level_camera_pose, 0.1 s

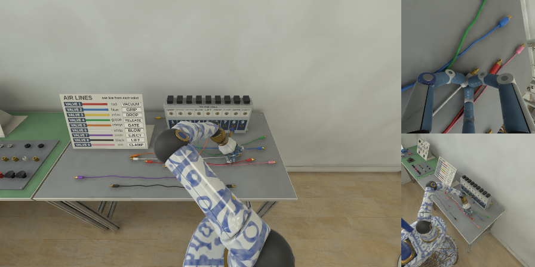R 191 736 502, 54 84 1, 44 -28 -86, 9, tips 0 -15 133, 7 4 129, -11 8 133. Base. Head 0 48. Camera 1594, 0 74 67, 100 0 0
R548684376554584501544472414009t500500500i500500500m500500500 B500500500 E500500

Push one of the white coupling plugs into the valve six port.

R548683376554584501544472414000t500504497i500499501m505496497
